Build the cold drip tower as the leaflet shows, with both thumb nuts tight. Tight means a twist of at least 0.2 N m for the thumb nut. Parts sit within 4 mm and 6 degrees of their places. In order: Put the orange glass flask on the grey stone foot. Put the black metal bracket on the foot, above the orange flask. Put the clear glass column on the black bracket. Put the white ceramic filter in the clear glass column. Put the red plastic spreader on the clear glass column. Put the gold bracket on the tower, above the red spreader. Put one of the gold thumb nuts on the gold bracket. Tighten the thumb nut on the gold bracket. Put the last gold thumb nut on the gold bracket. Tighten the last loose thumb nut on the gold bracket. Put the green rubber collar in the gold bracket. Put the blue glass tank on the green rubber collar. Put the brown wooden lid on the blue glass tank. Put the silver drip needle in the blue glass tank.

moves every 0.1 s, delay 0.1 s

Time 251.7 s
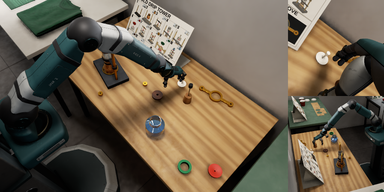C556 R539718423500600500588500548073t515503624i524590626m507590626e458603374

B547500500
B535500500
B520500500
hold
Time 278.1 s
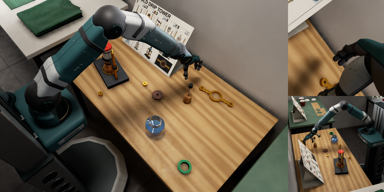C556 R563713431517597483572499569073t515503625i524590625m506590625e474603387

R546519477497501496500
R545519477497501497500
R543518478497501497500
R539516480497501497500
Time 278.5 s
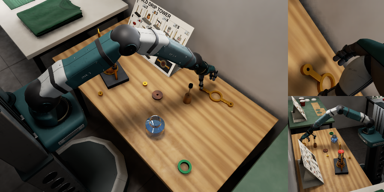C556 R583721421520596478574500568073t515503625i524590625m506590625e485618384

R530512485
R520508490498500498500
R510504495
hold
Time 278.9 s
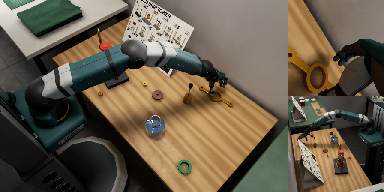C556 R595726415522594475574500567073t515503625i524590625m506590625e491631382

hold
hold
R500508500t500492500i500508500m500508500
R501516500
R501520500
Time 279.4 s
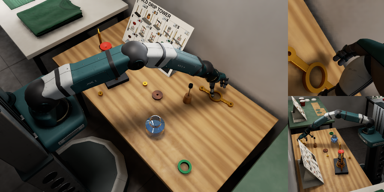C556 R595727415523594475574500567076t515502625i524592625m506592625e492632382

R500518499
R499516499
R500513500
R500508500
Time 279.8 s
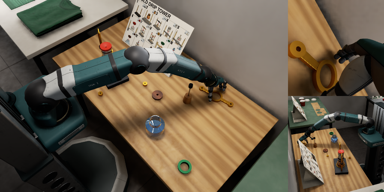C556 R595735415523594475574500567088t515495624i524598625m507598625e493638382

hold
hold
hold
Rt500506500i500493500m500494500
Rt500512500i500487500m500488500
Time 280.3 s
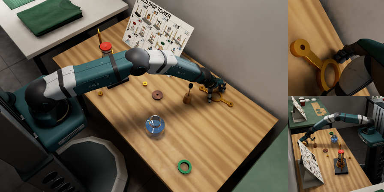C556 R595737415523594475574500567088t515495624i524598625m507598625e493640382

Ri500488500m500488500
Rt500509500i500494500m500495500
Rt500503500i500497500m500496500
Rt501500500i500498500m500499500
R500501500t500505500i500496500m500497499
Rt500510500i500494500m500495499
Rt500512500i500494500m500495499
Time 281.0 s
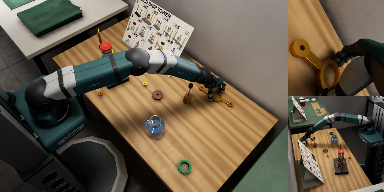C556 R595737415523594475574500567064t515507625i523586625m506586625e493640382

Rt501512499i500493500m500494499
Ri500492500
Rm500494500
Rt500511500
Rt500509500i500494500m500495500
R500501499501502502500t500508500i500495500
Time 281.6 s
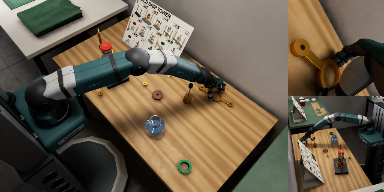C556 R595737415523594475574499567063t515508624i524585625m506585625e493640382

R500501499503505503500m500496500
R501501499506509505500
R502501498507511506500t500509500
R502501498508513506500
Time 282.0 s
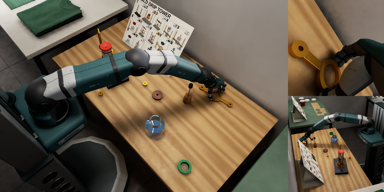C556 R595737415517596479579499562063t515507624i524585625m506585625e493641382

R502501497509514506500i499495500m500495499
R502501497509514505500t502510500m500494499
R502501497509514505500t503511500i499494500
R502501498510515504500t503512500
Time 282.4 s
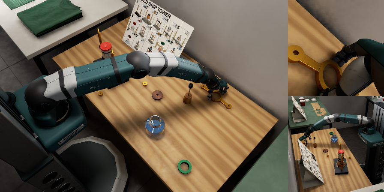C556 R595737415506599489589499545063t513507624i524584625m506585625e494643381

R501501498510515503500t503512500
R500501497510514503500
R501501497510514503500
R501500498510514502500
